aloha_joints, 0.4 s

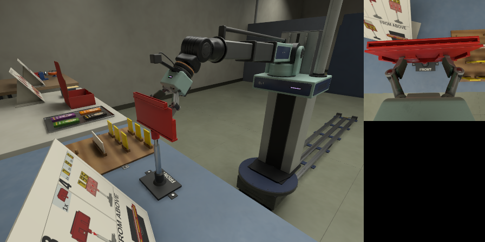R joints -7 94 187 190 -6 -51 9, 1033 107 232, 68 0 -73, 0 -100 0, 82. Torso joints 658. Camera 1286 540 419, -57 -72 -39, -78 63 -3
[-0.127, 1.640, 0.187, 0.190, -0.106, -0.894, 0.159, 0.86, 0.658]

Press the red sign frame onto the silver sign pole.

[-0.128, 1.627, 0.187, 0.189, -0.107, -0.880, 0.161, 0.75, 0.659]
